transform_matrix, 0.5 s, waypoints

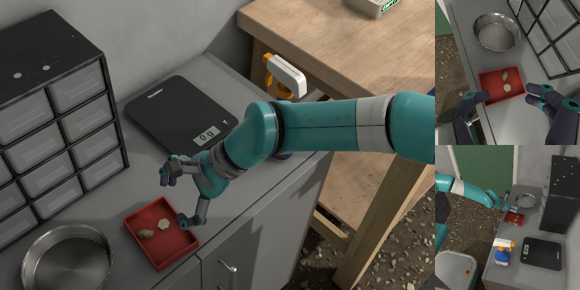R 301 -497 115, 51 -40 -76, -35 -90 24, 50, tips 0 -33 110, 10 31 110, -10 32 110. Camera 533 -153 764, -44 -45 -77, -73 68 2
matrix: 0.784 -0.351 0.512 0.301 -0.141 -0.904 -0.404 -0.497 0.605 0.245 -0.758 0.115; gripper: 0.050; thumb: 0.000 -0.033 0.110; index: 0.010 0.031 0.110; middle: -0.010 0.032 0.110

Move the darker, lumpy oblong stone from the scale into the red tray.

done
